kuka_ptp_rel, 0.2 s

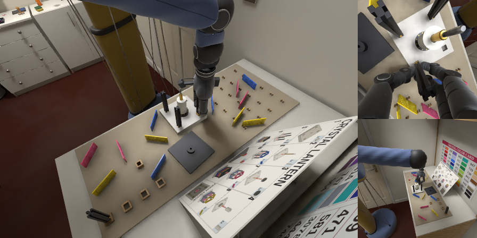R joints 87 44 -112 98 -67 1 15, 722 -288 963, -10 6 -99, -61 78 11, 0, tips 0 -13 176, 15 16 179, -15 2 174. Torso joints 927. Base. Camera 952 -676 1472, -41 45 -79, 80 60 -7

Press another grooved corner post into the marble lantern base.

PTP_REL {A1 -0.28, A2 -0.07, A3 -0.05, A4 -0.29, A5 0.23, A6 -0.11, A7 -0.21}
